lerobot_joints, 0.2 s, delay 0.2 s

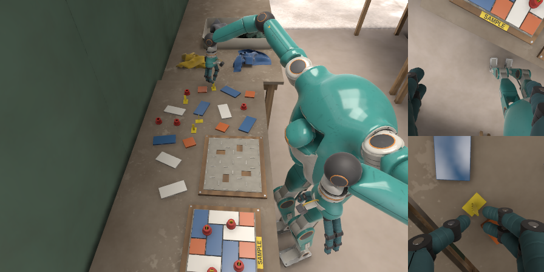R joints 69 112 -96 74 127 -65 -69, 276 -690 65, 2 9 -100, 81 58 7, 15, tips 0 -16 145, 12 16 146, -12 16 146. L joints 83 101 -43 121 -62 105 -43, 321 346 285, 0 0 -100, 0 -100 0, 126, tips 0 75 145, 12 -74 147, -12 -74 147. Torso joints 475. Base. Camera 677 599 995, -17 -67 -72, -95 29 -5
{"right_j1.pos": 68.5, "right_j2.pos": 111.8, "right_j3.pos": -95.8, "right_j4.pos": 74.2, "right_j5.pos": 127.4, "right_j6.pos": -65.1, "right_j7.pos": -69.4, "right_grip.pos": 12, "right_thumb_x.pos": 0.0, "right_thumb_y.pos": -16.1, "right_thumb_z.pos": 145.4, "right_index_x.pos": 11.5, "right_index_y.pos": 16.3, "right_index_z.pos": 146.3, "right_middle_x.pos": -11.5, "right_middle_y.pos": 16.3, "right_middle_z.pos": 146.3, "left_j1.pos": 83.3, "left_j2.pos": 101.2, "left_j3.pos": -43.2, "left_j4.pos": 121.0, "left_j5.pos": -62.1, "left_j6.pos": 104.7, "left_j7.pos": -42.6, "left_grip.pos": 100, "left_thumb_x.pos": 0.0, "left_thumb_y.pos": 75.1, "left_thumb_z.pos": 145.4, "left_index_x.pos": 11.5, "left_index_y.pos": -74.0, "left_index_z.pos": 146.6, "left_middle_x.pos": -11.5, "left_middle_y.pos": -74.0, "left_middle_z.pos": 146.6, "t1.pos": 474.8, "forward.pos": 0.0, "left.pos": 0.0, "turn_left.pos": 0.0}

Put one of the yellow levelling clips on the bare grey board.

{"right_j1.pos": 66.6, "right_j2.pos": 109.9, "right_j3.pos": -97.2, "right_j4.pos": 73.6, "right_j5.pos": 129.0, "right_j6.pos": -61.9, "right_j7.pos": -70.4, "right_grip.pos": 5, "right_thumb_x.pos": 0.0, "right_thumb_y.pos": -15.4, "right_thumb_z.pos": 145.9, "right_index_x.pos": 11.5, "right_index_y.pos": 13.8, "right_index_z.pos": 146.9, "right_middle_x.pos": -11.5, "right_middle_y.pos": 13.8, "right_middle_z.pos": 146.9, "left_j1.pos": 83.3, "left_j2.pos": 101.2, "left_j3.pos": -43.2, "left_j4.pos": 121.0, "left_j5.pos": -62.1, "left_j6.pos": 104.7, "left_j7.pos": -42.6, "left_grip.pos": 100, "left_thumb_x.pos": 0.0, "left_thumb_y.pos": 75.1, "left_thumb_z.pos": 145.4, "left_index_x.pos": 11.5, "left_index_y.pos": -74.0, "left_index_z.pos": 146.6, "left_middle_x.pos": -11.5, "left_middle_y.pos": -74.0, "left_middle_z.pos": 146.6, "t1.pos": 474.8, "forward.pos": 0.0, "left.pos": 0.1, "turn_left.pos": 0.0}
